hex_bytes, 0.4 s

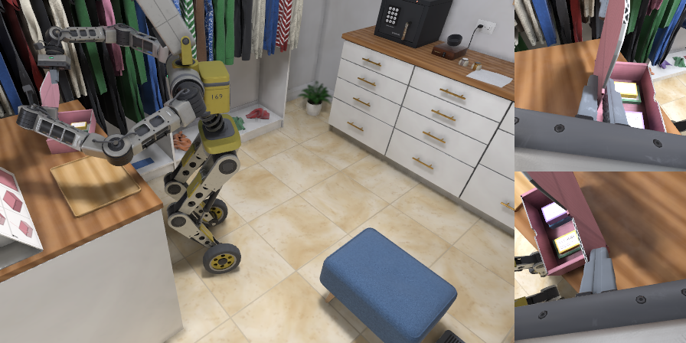R -815 656 1341, 2 77 -64, -100 0 -3, 0. L -754 659 1138, -30 36 88, 95 18 25, 8. Base. Camera 1676, 3 63 78, 100 -4 0

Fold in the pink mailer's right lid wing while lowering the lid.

8116508909118066C4FFF7F98498028338038A2FFB800800800
